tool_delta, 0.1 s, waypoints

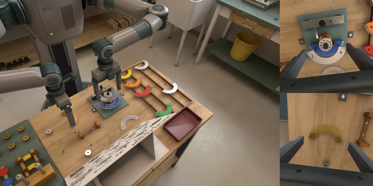R -288 767 502, 0 100 0, 65 0 -76, 128. L -94 733 619, 6 100 -7, 75 0 67, 113. Base. Camera 821, 7 76 65, 100 -9 0

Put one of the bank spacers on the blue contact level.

R501500499500500500500 L503500530500500500494 B500500500
